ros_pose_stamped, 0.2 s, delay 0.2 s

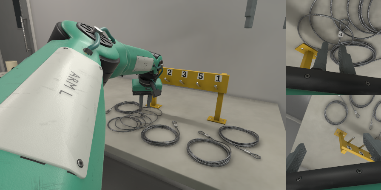R 656 -223 364, 0 0 -100, 0 100 0, 110. L 881 82 50, 42 -1 -91, 0 100 -1, 20. Camera 171 196 333, 94 -14 -32, -14 -99 2
right_pose: {position: {x: 0.6563, y: -0.2235, z: 0.3636}, orientation: {x: -0.001, y: -1.000, z: 0.000, w: 0.001}}
right_gripper: {position: 0.1100}
left_pose: {position: {x: 0.8808, y: 0.0816, z: 0.0505}, orientation: {x: 0.000, y: 0.977, z: -0.003, w: 0.214}}
left_gripper: {position: 0.0203}

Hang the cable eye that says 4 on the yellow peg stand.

left_pose: {position: {x: 0.8823, y: 0.0822, z: 0.0453}, orientation: {x: 0.000, y: 0.976, z: -0.003, w: 0.216}}
